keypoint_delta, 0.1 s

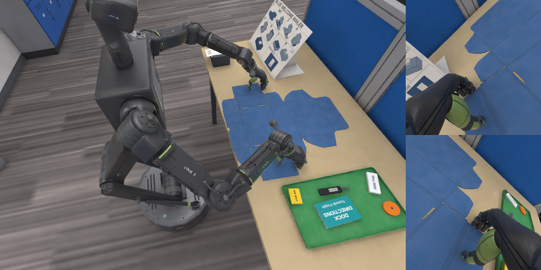R 308 865 464, -10 99 -3, 98 11 15, 61, tips 15 9 125, 21 85 125, 4 85 125, -12 85 122, -27 83 111. L 239 865 935, -12 99 -1, -98 -12 -14, 60, tips 15 -9 125, 21 -84 126, 4 -84 125, -12 -85 122, -27 -87 109. Base. Camera 1664, -6 81 58, 100 7 0

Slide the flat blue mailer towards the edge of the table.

R473501495501499498492501498t500501500i500498500m500500500r500500500l499504498 L469501494502500500493500500t500500500i500501500m500500500r500500500 B500500500
